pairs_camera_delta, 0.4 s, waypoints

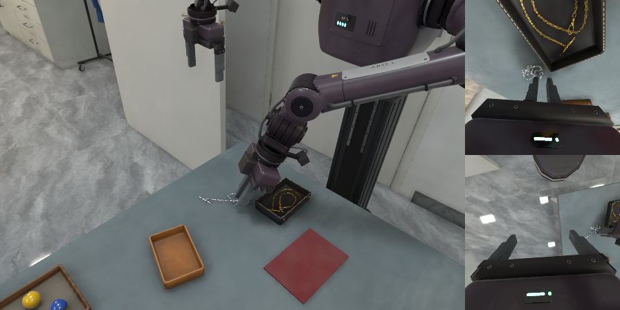R -72 -226 864, -1 79 61, 64 47 -60, 110. L 20 99 767, -43 76 50, 17 61 -78, 16. Camera 577, 1 -79 -61

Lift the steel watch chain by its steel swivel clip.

R: position x=+0 y=+0 z=+0 rotation rx=-0.1 ry=+0.0 rz=+0.0 | L: position x=+1 y=+4 z=+2 rotation rx=+0.0 ry=+0.0 rz=+0.1
